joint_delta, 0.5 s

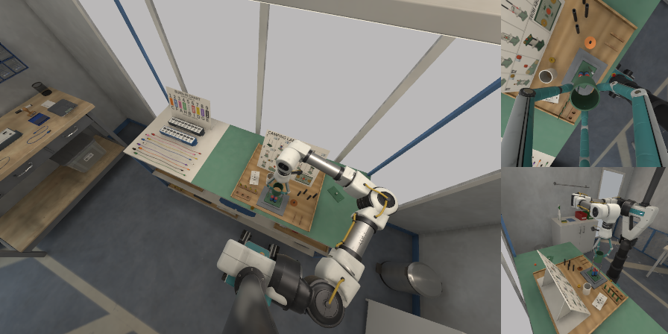R joints 92 23 -88 103 -87 93 80, 414 30 256, -1 -1 -100, -100 0 1, 53, tips 0 -32 199, 29 17 199, -28 17 199. Torso joints 487. Base. Camera 37 24 1134, 43 20 -88, 42 -91 0

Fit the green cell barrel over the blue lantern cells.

R441502459501431447500485t500516496i479487494m521487494 B500500500
